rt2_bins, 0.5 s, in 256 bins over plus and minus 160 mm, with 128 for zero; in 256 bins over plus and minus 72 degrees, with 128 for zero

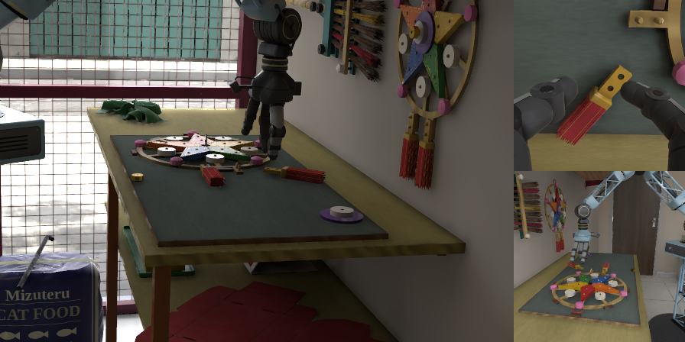R 697 -216 88, -1 1 -100, 51 86 0, 40, tips 0 -33 176, 30 122 159, 0 31 178, -30 125 157. Base. Camera -670 -1577 517, 68 69 -25, 72 -69 5

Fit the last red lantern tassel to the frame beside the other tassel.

0 150 115 126 128 128 92 187 128 128 128 128 128 128 128 128 128 128 128 128 128 128 128
